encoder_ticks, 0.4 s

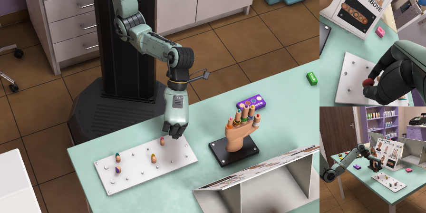R joints -41 11 106 -25 -88 22, 531 288 81, 3 -17 -99, 98 17 0, 6, tips 20 37 149, 22 72 150, 8 54 79, -13 50 71. Torso joints 669. Base. Camera 1562 367 1562, -60 -8 -79, -14 99 1
1579,2170,3255,1759,1052,2302,6,20,37,149,22,72,150,8,54,79,-13,50,71,669,0,0,2048

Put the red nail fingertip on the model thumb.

1555,2216,3292,1763,979,2256,0,21,43,147,22,66,149,8,54,79,-13,49,71,669,0,0,2048
